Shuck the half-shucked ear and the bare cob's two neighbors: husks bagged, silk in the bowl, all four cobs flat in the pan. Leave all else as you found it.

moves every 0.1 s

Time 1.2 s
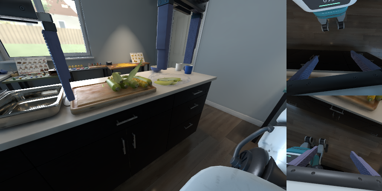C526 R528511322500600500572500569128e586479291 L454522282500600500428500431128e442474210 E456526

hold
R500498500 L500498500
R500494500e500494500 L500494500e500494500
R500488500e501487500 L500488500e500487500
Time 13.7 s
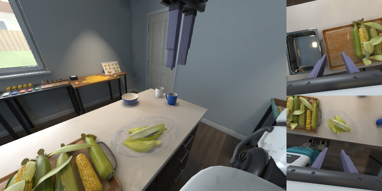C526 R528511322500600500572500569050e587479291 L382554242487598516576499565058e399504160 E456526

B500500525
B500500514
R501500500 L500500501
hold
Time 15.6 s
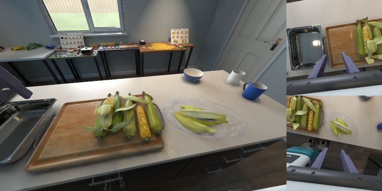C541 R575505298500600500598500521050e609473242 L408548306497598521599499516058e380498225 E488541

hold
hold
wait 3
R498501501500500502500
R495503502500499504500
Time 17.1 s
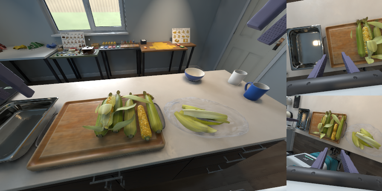C541 R555507302450587501584548526050e619482242 L409548306497598521599499516058e380498226 E488541

R464485502499500529500e520523503
R465477502497501532500e520525504
R467469503495502535500e520528505
R471462503493503537500e520532506
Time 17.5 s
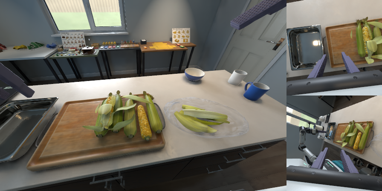C541 R540495303414552498550584521050e628492244 L409548306497598521599499516058e380498226 E488541

R478455504491503538500e519534507
R486449506488504539500e518537509
R496446511484505539500e516539510
R507447516480504540500e514541511
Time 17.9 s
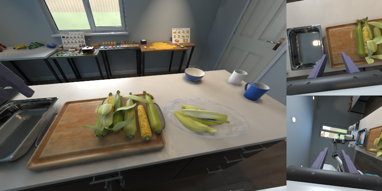C541 R535473306400495500495600498050e635508248 L409548306497598521599499516058e380498226 E488541

R516451523476504540500e512544511
R524460530472503538500e508546514
R528471536469501536500
R529484543465499534500
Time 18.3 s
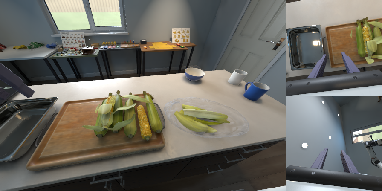C541 R546457320418445517443572459050e639527254 L409548306497598521599499516058e380498226 E488541

R527499548460495532500e498549518
R521515550457491530500e492551521
R511528550454485528500e487551523
R498540549451479527500
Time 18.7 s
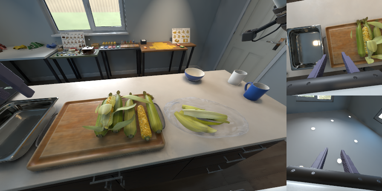C541 R553465342440436547438500421050e636549262 L409548306497598521599499516058e380498226 E488541

R483545543449473526500e476545529
R466548535447467525500e471537532
R447549526445461524500e466530536
R434548518444461521500e464519538
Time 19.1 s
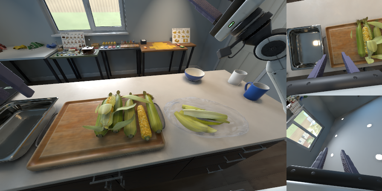C541 R535486356430458558496422438050e623566277 L409548306497598521599500516058e380498226 E488541

R428548509447465514500
R428548501450470507500
R433551496452476501500e476489528
R441554495454482496500e481483524
